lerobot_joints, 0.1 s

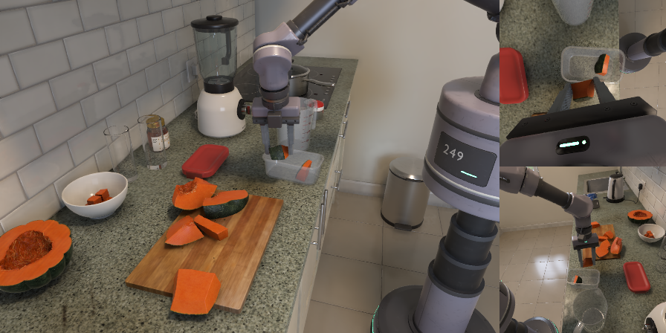R joints 22 59 71 -33 66 95, 519 -259 104, -18 -16 -97, -80 60 5, 49. Torso joints 299. Camera 961 468 547, -38 -78 -50, -89 45 -3
{"j1.pos": 22.1, "j2.pos": 59.2, "j3.pos": 71.3, "j4.pos": -32.9, "j5.pos": 66.2, "j6.pos": 95.4, "grip.pos": 44, "t1.pos": 299.0}

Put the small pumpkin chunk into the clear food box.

{"j1.pos": 24.2, "j2.pos": 60.2, "j3.pos": 71.3, "j4.pos": -36.7, "j5.pos": 68.3, "j6.pos": 107.7, "grip.pos": 39, "t1.pos": 298.9}
